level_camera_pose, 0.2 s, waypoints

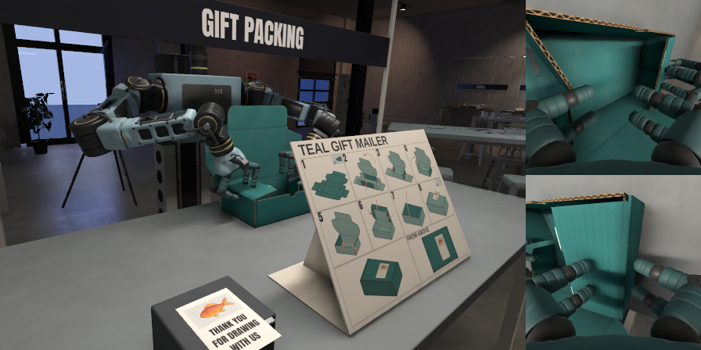R -47 277 841, 34 90 27, -71 44 -56, 45, tips 19 -31 115, 19 30 115, -19 30 115, -19 -31 115. L 85 269 940, -53 73 -42, -57 -68 -45, 38, tips 19 27 112, 19 -27 111, -19 -27 111, -19 27 111. Base. Camera 349, 1 26 97, 100 -3 0
R488569460534590527429544444045t500500500i500500500m500500500r500500500 L521567485447573458443432455038t500500500i500500500m500500500r500500500 B500500500

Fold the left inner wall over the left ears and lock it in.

R490573461530592524428539443017t500514494i500480491m500480491r500520491 L521569485445571456445429456040t500499500i500489501m500489503
